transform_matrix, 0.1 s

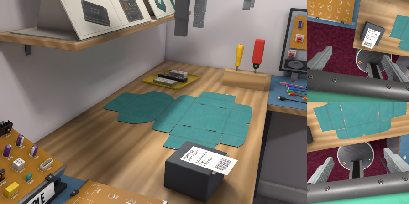R 486 -119 404, 0 0 -100, 0 -100 0, 110. L 538 357 391, 0 0 -100, 0 -100 0, 110. Base. Camera 388 939 468, 32 -88 -36, -93 -36 5
right matrix: 1.000 -0.001 -0.002 0.486 -0.001 -1.000 -0.003 -0.119 -0.002 0.003 -1.000 0.404; gripper: 0.110
left matrix: 1.000 0.000 -0.003 0.538 0.000 -1.000 -0.003 0.357 -0.003 0.003 -1.000 0.391; gripper: 0.110
base: 0.000 0.000 0.000

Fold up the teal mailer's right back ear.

right matrix: 1.000 -0.001 -0.002 0.486 -0.001 -1.000 -0.001 -0.121 -0.002 0.001 -1.000 0.404
left matrix: 1.000 0.000 -0.001 0.538 0.000 -1.000 -0.001 0.355 -0.001 0.001 -1.000 0.392
base: 0.007 -0.029 0.091
